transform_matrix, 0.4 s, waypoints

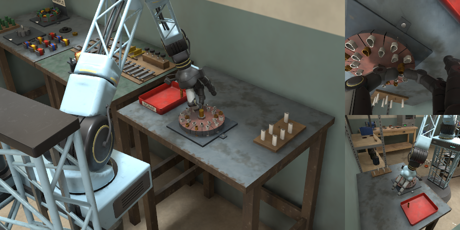R 765 110 881, 11 -32 -94, 95 32 0, 9, tips 0 -20 160, 30 99 175, 0 12 162, -30 94 177. Camera -485 -715 1814, 66 52 -54, 58 -81 -7
matrix: -0.297 0.949 0.110 0.765 0.893 0.317 -0.320 0.110 -0.338 0.003 -0.941 0.881; gripper: 0.009; thumb: 0.000 -0.020 0.160; index: 0.030 0.099 0.175; middle: 0.000 0.012 0.162; ring: -0.030 0.094 0.177

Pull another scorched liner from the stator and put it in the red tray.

matrix: -0.037 0.999 0.014 0.766 0.969 0.039 -0.245 0.108 -0.245 0.005 -0.970 0.883; gripper: 0.018; thumb: 0.000 -0.025 0.159; index: 0.030 0.103 0.172; middle: 0.000 0.018 0.161; ring: -0.030 0.099 0.174
